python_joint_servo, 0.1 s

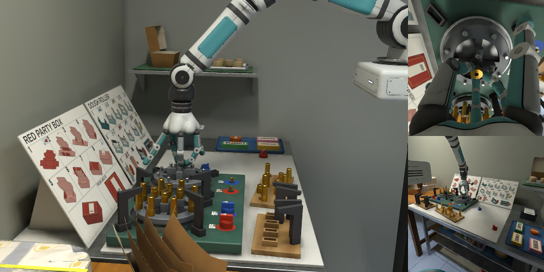R joints -9 62 76 0 41 -123, 684 96 114, 0 0 -100, -66 75 0, 19, tips 0 -17 145, 99 -33 140, 11 14 146, -10 14 145, -100 -33 140. Torso joints 828. Base. Camera 497 1464 525, 8 -97 -24, -100 -9 2
arm.servo_j([-0.150, 1.088, 1.329, 0.000, 0.719, -2.139])
arm.gripper.move(0.019)
arm.move_thumb(0.000, -0.017, 0.145)
arm.move_index(0.099, -0.033, 0.140)
arm.move_middle(0.011, 0.014, 0.146)
arm.move_ring(-0.010, 0.014, 0.145)
arm.move_little(-0.100, -0.033, 0.140)
torso.move(0.828)
base.move(0.000, 0.000, 0.000)

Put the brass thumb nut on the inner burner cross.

arm.servo_j([-0.152, 1.087, 1.331, -0.002, 0.720, -1.673])
arm.gripper.move(0.004)
arm.move_thumb(0.001, -0.003, 0.137)
arm.move_index(0.100, -0.033, 0.140)
arm.move_middle(0.002, 0.001, 0.137)
arm.move_ring(-0.001, 0.006, 0.139)
